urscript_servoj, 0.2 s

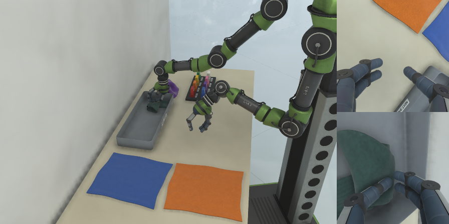R joints 24 35 43 0 -83 -5, 676 -484 49, 54 -19 -82, 77 -27 58, 3, tips 0 -10 145, 12 10 147, -12 10 147. L joints -42 0 107 -41 -71 -129, 481 -16 146, 24 3 -97, 96 13 24, 36, tips 0 27 145, 12 -26 146, -12 -26 146. Torso joints 718. Base. Camera 718 1218 1080, -7 -83 -55, -99 11 -4
servoj([0.4249, 0.6195, 0.7583, -0.0066, -1.4567, -0.0803]) # right
rq_move(250) # right
set_thumb([0.000, -0.010, 0.145]) # right
set_index([0.012, 0.010, 0.147]) # right
set_middle([-0.012, 0.010, 0.147]) # right
servoj([-0.7379, -0.0058, 1.8679, -0.7158, -1.2314, -2.2486]) # left
rq_move(182) # left
set_thumb([0.000, 0.027, 0.145]) # left
set_index([0.012, -0.026, 0.146]) # left
set_middle([-0.012, -0.026, 0.146]) # left
set_torso([0.718])
set_base([0.000, 0.000, 0.0000])

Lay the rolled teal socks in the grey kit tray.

servoj([0.4253, 0.6226, 0.7731, -0.0132, -1.5894, -0.0808]) # right
rq_move(247) # right
set_thumb([0.000, -0.012, 0.145]) # right
set_index([0.012, 0.009, 0.147]) # right
set_middle([-0.012, 0.009, 0.147]) # right
rq_move(183) # left
set_index([0.012, -0.025, 0.146]) # left
set_base([0.000, 0.000, -0.0002])
